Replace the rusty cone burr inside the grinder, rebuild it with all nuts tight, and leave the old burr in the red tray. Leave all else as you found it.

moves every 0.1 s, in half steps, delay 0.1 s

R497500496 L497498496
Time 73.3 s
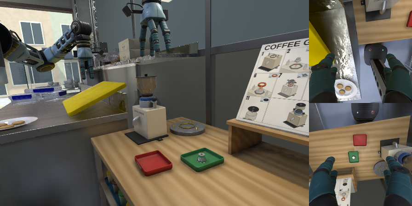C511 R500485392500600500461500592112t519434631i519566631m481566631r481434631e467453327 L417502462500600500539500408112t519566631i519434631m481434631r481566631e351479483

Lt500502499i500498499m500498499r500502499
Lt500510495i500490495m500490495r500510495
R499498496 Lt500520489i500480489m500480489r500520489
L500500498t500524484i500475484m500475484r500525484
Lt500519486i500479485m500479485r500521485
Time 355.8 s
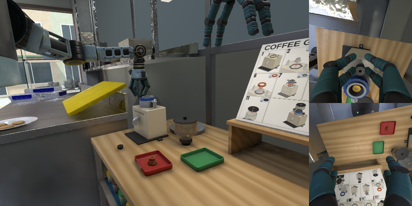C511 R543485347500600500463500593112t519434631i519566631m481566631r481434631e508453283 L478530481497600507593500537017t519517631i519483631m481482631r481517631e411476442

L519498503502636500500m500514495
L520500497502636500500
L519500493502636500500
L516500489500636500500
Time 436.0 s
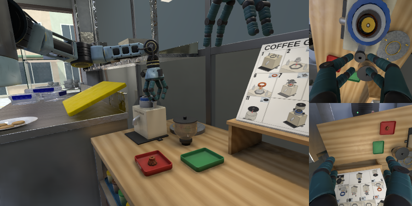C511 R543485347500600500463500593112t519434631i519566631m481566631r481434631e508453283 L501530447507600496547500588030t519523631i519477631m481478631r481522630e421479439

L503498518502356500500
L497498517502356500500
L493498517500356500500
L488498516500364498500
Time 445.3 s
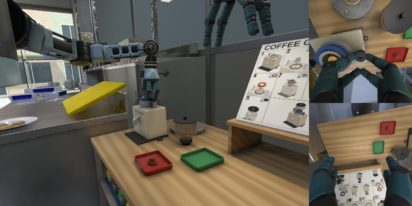C511 R543485347500600500463500593112t519434631i519566631m481566631r481434631e508453283 L493531447493600496543500410021t519519631i519481631m481494627r481507627e420478439

L514498486500366500500t500504500i500495500m500496500r500504500
L516498487500358500500i500496500e502502498
L516498489500358500500i500498500m500491502r500508502e504498499
L517498493500358500500m500489503r500510503e504498499
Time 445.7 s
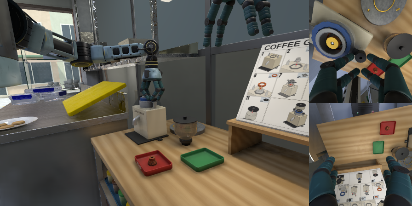C511 R543485347500600500463500593112t519434631i519566631m481566631r481434631e508453283 L496531445498600492595500468029t519523631i519477631m481490627r481510627e420478439

L518498499500358500500m500489503r500510503e506506497
L519498503500358500500r500508502e506506497
L517498507500358500500i500499500m500495502r500505502
L514498512500358500500
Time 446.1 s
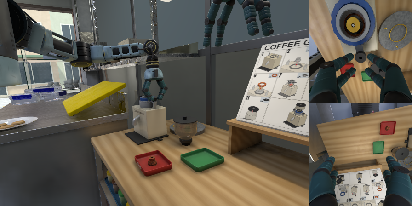C511 R543485347500600500463500593112t519434631i519566631m481566631r481434631e508453283 L500531445505600493580500560030t519523631i519477631m481479630r481521630e420479439

L511498514500358500500m500498501r500502501
L507498515500358500500
L503496518502358500500m500499500
L499496516502356500500
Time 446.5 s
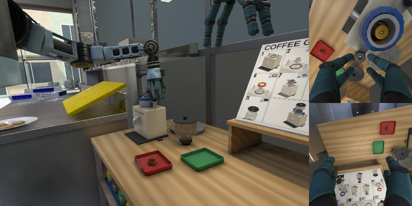C511 R543485347500600500463500593112t519434631i519566631m481566631r481434631e508453283 L501531449508600500506500600030t519523631i519476631m481477631r481523631e421480439

L493498517500358498500
L490500516500366498500
L490500512500406500500t500502501
L493500505500450500500
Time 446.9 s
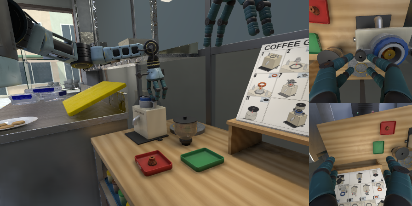C511 R544485347500600500463500593112t519434631i519566631m481566631r481434631e508453283 L501531452507600505438500578029t518521630i519476631m481477631r481523631e421480439

Lt500503501
L498498498t500504501
hold
Lt500497500i500506500m500506500r500494500
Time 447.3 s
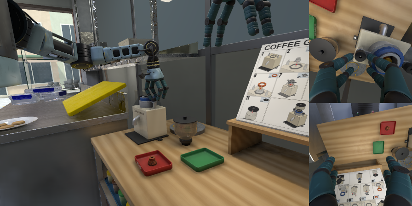C511 R544485347500600500463500593112t519434631i519566631m481566631r481434631e508453283 L500531452506600506428500569030t518522631i519476631m481477631r481523631e421481439

L498498498500504500500t500495500i500511500m500511500r500490500
L498498498500506500500r500493500
L499498496500510500500t500495500i500499500m500505500r500495500
L499498496502516500500t500499500i500503499r500499500
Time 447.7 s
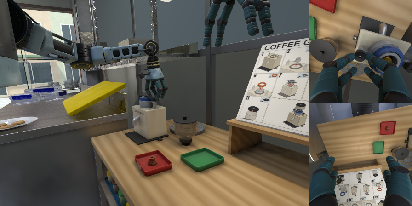C511 R543485347500600500463500593112t519434631i519566631m481566631r481434631e508453283 L500531452506600506431500572021t518518631i519480632m481486631r481515631e421480439

L501498494502534500500t500491497i500516494m500511495r500488495
L502498489500554500500t500484493i500529487m500523488r500476488
L504498487500576500500t500479489i500535480m500529482r500470482
L503498483500592500500t500480490i500534481m500521486r500478486
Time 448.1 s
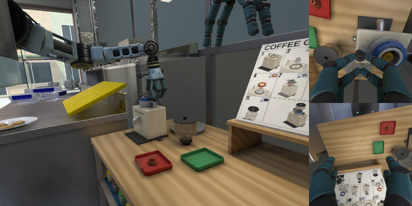C511 R544485347500600500463500593112t519434631i519566631m481566631r481434631e508453283 L501531451508600503459500591017t518516630i519482631m481495627r481505627e420480439

L501498482500602500500t500479490i500535481m500522487r500479487
L499498482500606500500m500521487
L497498482500604500500
L495498483500600500500
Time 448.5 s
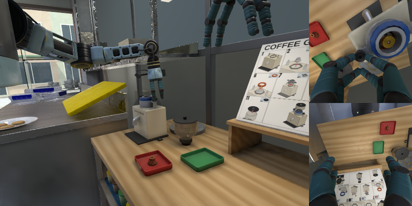C511 R544485347500600500463500593112t519434631i519566631m481566631r481434631e508453283 L502531448508600499514500599017t518516630i519482631m481495627r481505627e420480439

L491498483500596500500
L489498486502596500500
L488498486502596500500
L486498488502596500500
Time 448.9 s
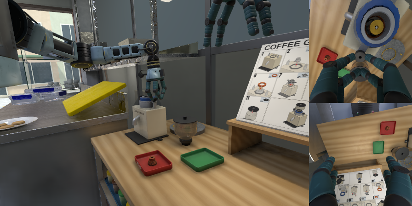C511 R544485347500600500463500593112t519434631i519566631m481566631r481434631e508453283 L501531446506600495566500575017t518516630i519482631m481495627r481505627e420480439

L486498490500594500500
L485498492500594500500
L483498495500594500500
L483498497500596500500
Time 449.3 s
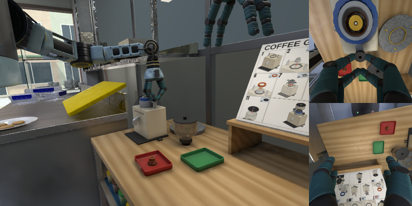C511 R544485347500600500463500593112t519434631i519566631m481566631r481434631e508453283 L498531444502600492596500526017t518516630i519483631m481495627r481505627e420479439

L482498499500596500500
L482498501502596500500
L482498503502594500500
L485498505502594500500
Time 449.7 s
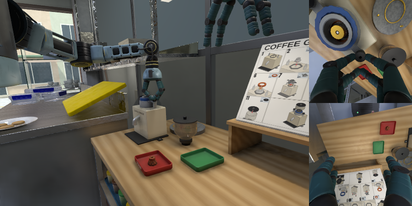C511 R544485347500600500463500593112t519434631i519566631m481566631r481434631e508453283 L496531444498600492595500469017t519516630i519483631m481495627r481505627e420479439

L485498507500596500500
L485498509500596500500
L488498512500596500500
L490498512500590500500
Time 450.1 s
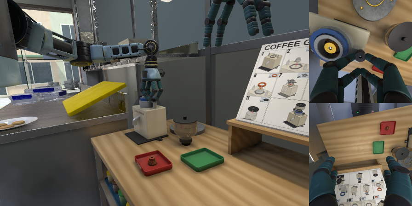C511 R543485347500600500463500593112t519434631i519566631m481566631r481434631e508453283 L493531446493600495557500418018t519516630i519483631m481495627r481505627e420478439

L493498509502564500500
hold
L498498498500500500500
hold
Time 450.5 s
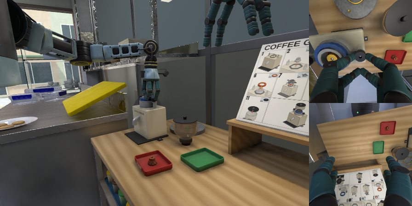C511 R543485347500600500463500593112t519434631i519566631m481566631r481434631e508453283 L493531446492600496542500409018t520517630i519483631m481495627r481505627e420478440

hold
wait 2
Lt499479491i501533482m500520488
Lt499490497i500517494m500510495r500490495
Lt500501500i500499500m500499500r500501500
